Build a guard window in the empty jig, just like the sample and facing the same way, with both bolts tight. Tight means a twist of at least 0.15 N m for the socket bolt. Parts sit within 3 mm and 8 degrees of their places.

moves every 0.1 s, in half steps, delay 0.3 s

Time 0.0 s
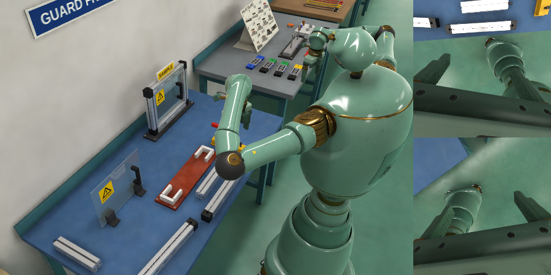C541 R626732628501600499572500569110e697673623 L522713495499600500572501569110e513684428

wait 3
L500502503501500498500
L501506508502500497500
L500508510504500495500
L500510513506498495500e503496492
R501498498 L498512516508498496500e505492491
L497514520509500495500e502498497
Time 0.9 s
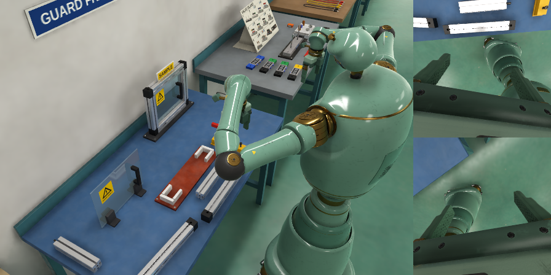C541 R626732628501600499572500569110e697673623 L522715497502600501572498569110e513685428

L496516525512500494500e502500497
L491518528514500495500e503500492
L484518533517502498500e503498492
L480520538520502500500e504500495
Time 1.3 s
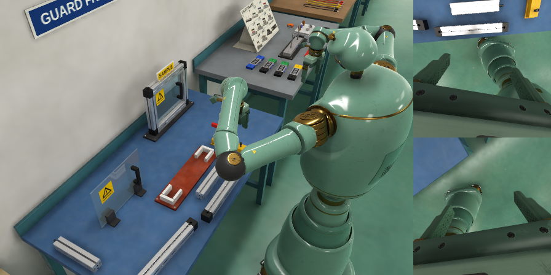C541 R626732628501600499572500569110e697673623 L521718501506600508572490569110e514684427

L474520543523502506500e504502495
L464520546525506510500e503498492
L453516550530508516500e507496488
L443510554534510524500e506498489
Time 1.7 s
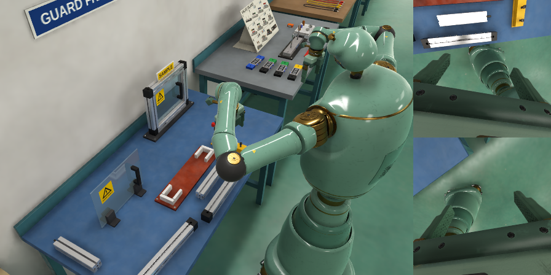C541 R626732628501600499572500569110e697673623 L517723510506598521573481566110e514684427

L430500557534514534500e503498492
L419486561537518547500e504498495
L416472562538524555500e502498497
L417460557536526561500e502498494
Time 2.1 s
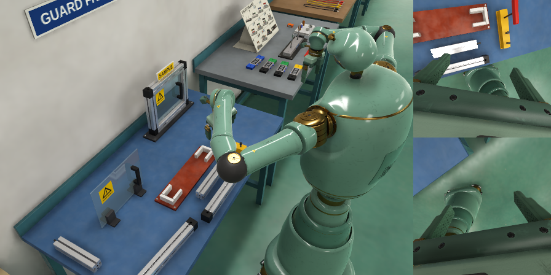C541 R626732628501600499572500569110e697673623 L505726522494590543582480554110e514684426

L421448555534530570500e502498497
L436442549529534576500e501498496
L450436545524538582500e502500497
L466432540521542587500e501500496
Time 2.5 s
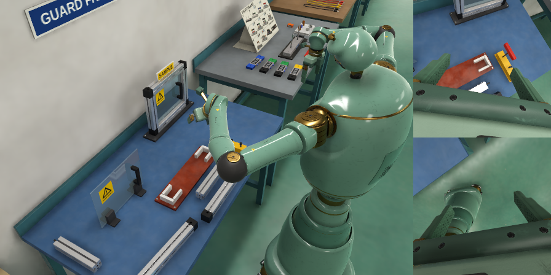C541 R626732628501600499572500569110e697673623 L487718536470567569594508533110e515684426

L489438534517546589500e502500497
L508444529514550592500e501500496
L530456523510552594500e500498497
L549470515507554595500
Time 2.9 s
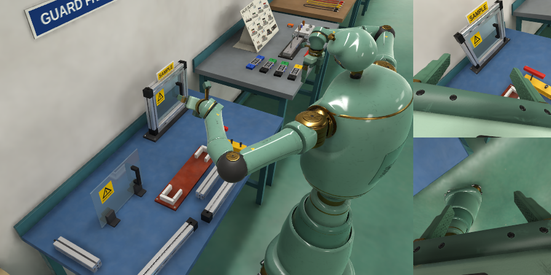C541 R626732628501600499572500569110e697673623 L480705545465532588578562508110e515684425

L562486508505556595500
L571498500501556592500
L576506496500556591500
L575514492498556587500
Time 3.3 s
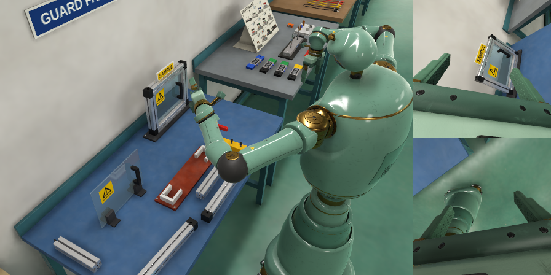C541 R626732628501600499572500569110e697673623 L489699549491509599518598492110e515683425

L567526486496554583500
L556536477494554582500e493488509
L545546469490554578500e493486509
L531556461485552575500e493488509
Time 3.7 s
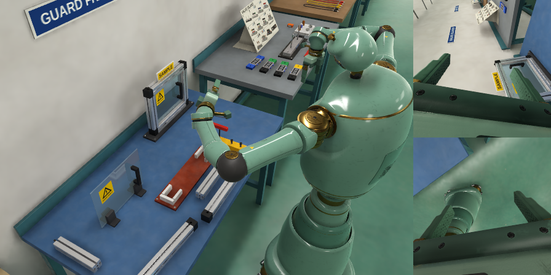C541 R626732628501600499572500569110e697673623 L505703547526516595450586499110e514683426

L516562457483550570500e494490508
L501562450480548565500e494488508
L487560445476544560500e494488508
L476556440474542556500e494488508
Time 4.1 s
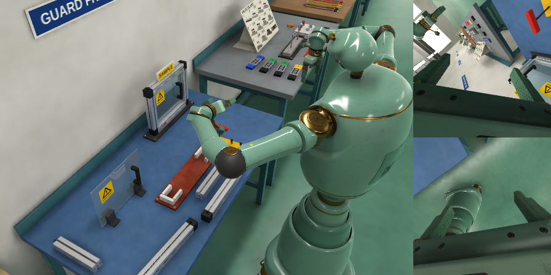C541 R626732628501600499572500569110e697673623 L512715539544545578414546522110e513681428

L466548440473538550500e494488508
L458542440472534546500e497488508
L456534440471530541500e498488509
L453524443470526538500e498488509
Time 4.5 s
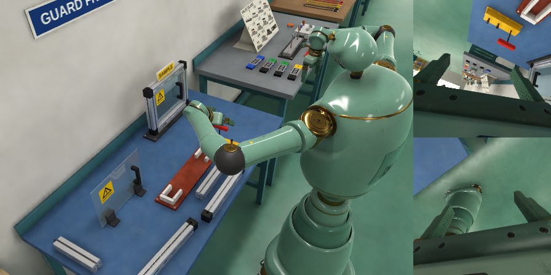C541 R626732628501600499572500569110e697673623 L507727525539575553412514545110e513678429

L452516445471522533500e499490504
L452510447474520530500e498488509
L456506453475516526500
L459500458477512523500
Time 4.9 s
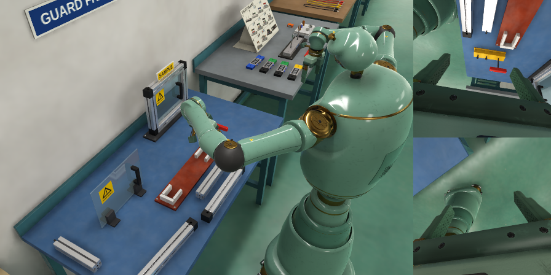C541 R626732628501600499572500569110e697673623 L496733512523593528421501561110e512676430

L463496463480510520500
L469496468482508516500
L475494473485506513500
L479494478489506511500
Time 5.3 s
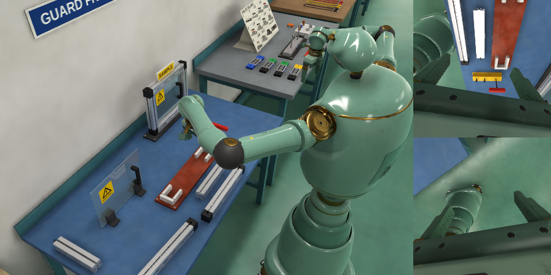C541 R626732628501600499572500569110e697673623 L486734503508599510428499569110e512674431

L485496483491504508500
L491496488494502505500
hold
L498498499
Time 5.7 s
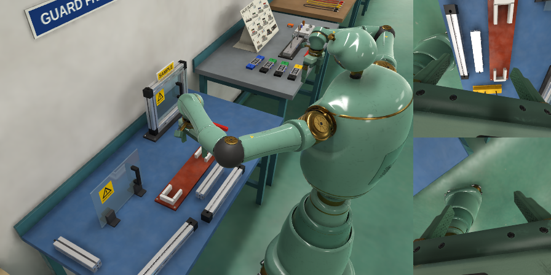C541 R626732628501600499572500569110e697673623 L482733498500600501431499572110e512674431

hold
hold
L497506488500498500460
L493516469500498500460
Re502500501 L485528445500496500468e518538464
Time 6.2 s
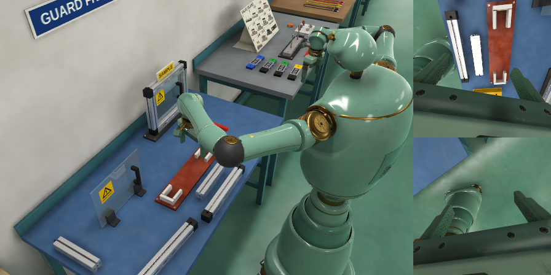C541 R626732628501600499572500569110e697673623 L481733497499600500431500573110e512673431

L478538427500494500500e526542454
L475546412500494500500e533540452
L473546408500494500500e536534454
L474548406500492500500e532532459
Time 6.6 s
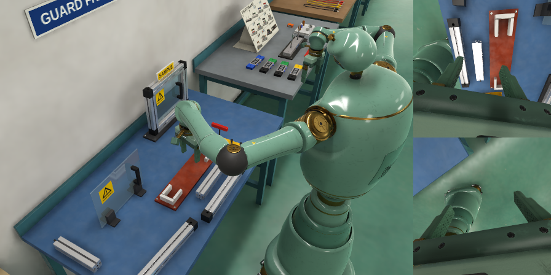C541 R626732628501600499572500569110e698673623 L477739486499600500429500570067e516680424

L473550408499492502500e530526465
L471550407499492502500
L471548407500492500500
L473548405500492500500
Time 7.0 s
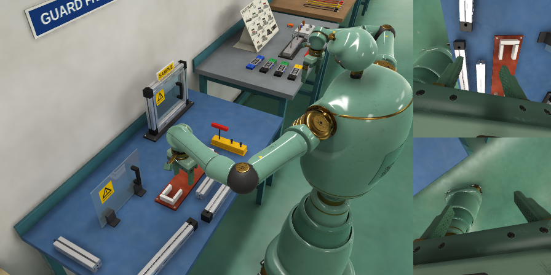C541 R626732628501600499572500569110e697673623 L471749465499600500425500567067e523687415

L473548405499494502500
L471548407499494502500
L471546411499492502500e495494503
L474540419499494502500e488486509
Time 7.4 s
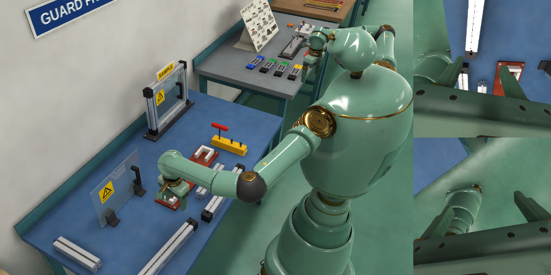C541 R626732628501600499572500569110e697673623 L464760444500600500422500563067e527690411

L477532432500494503500e483488512
L483522454e489492511
L490512474499498502500
L496504489
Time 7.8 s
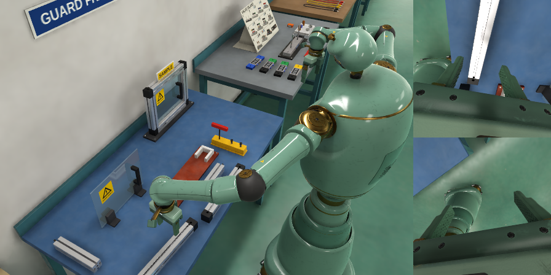C541 R626732628501600499572500569110e697673623 L459769426500600500419500559067e525688413

hold
hold
hold
L498510499
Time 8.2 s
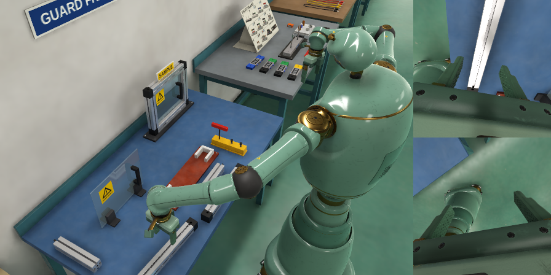C541 R626732628501600499572500569110e697673623 L457771423499600500419500558067e524687414

L498526499
L496548499
L494564498497502500500
L494570498e467522548
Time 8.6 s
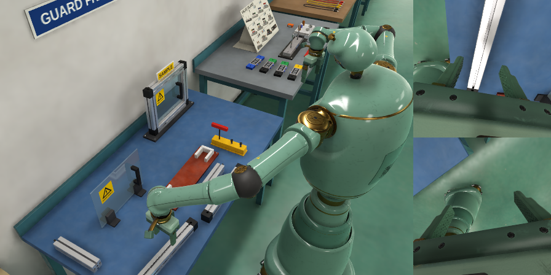C541 R626732628501600499572500569110e697673623 L457774423499600500419500558067e523687415

L496570499e473536545
L500566497
L498550499
L499530502
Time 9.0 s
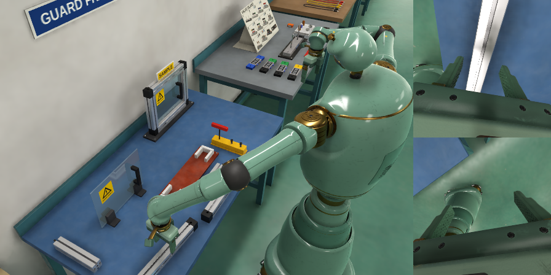C541 R626732628501600499572500569110e697673623 L456790423500600499419501559067e515692426

L499516502
hold
L501502498
hold
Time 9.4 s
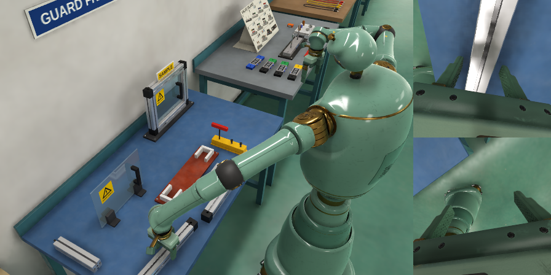C541 R626732628501600499572500569110e697673623 L456798423500600499419501559067e513698431

hold
L500498500500500500460
L500498500500500500460
L500498500500500500460
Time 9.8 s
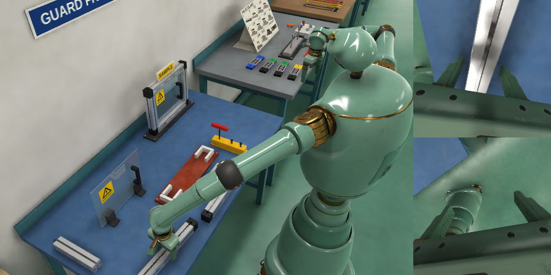C541 R626732628501600499572500569110e697673623 L457798423500600499419501559067e513698431

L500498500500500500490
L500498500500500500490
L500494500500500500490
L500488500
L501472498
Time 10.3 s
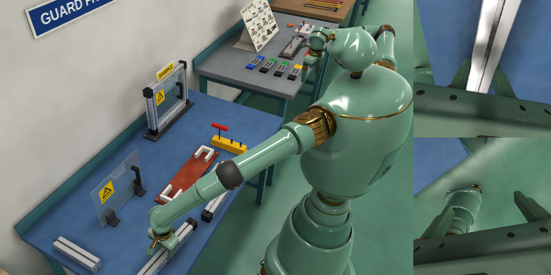C541 R626732628501600499572500569110e697673623 L457798423500600499419501559040e513698431

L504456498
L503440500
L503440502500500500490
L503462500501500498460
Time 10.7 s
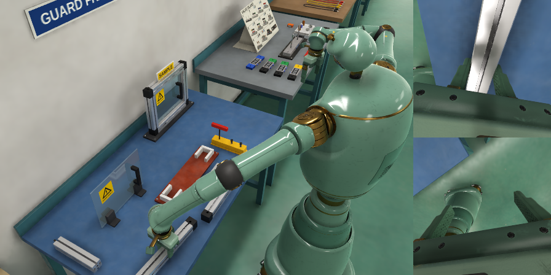C541 R626732628501600499572500569110e697673623 L456795423500600498419501559041e514694427

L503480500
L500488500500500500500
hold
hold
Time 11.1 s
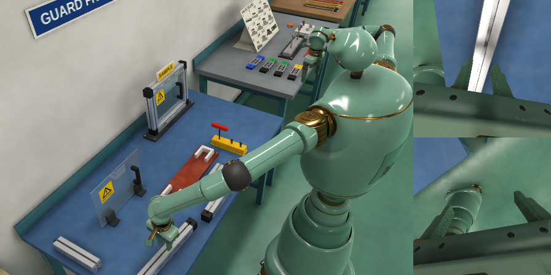C541 R626732628501600499572500569110e697673623 L456784423500600499419501559003e518689422

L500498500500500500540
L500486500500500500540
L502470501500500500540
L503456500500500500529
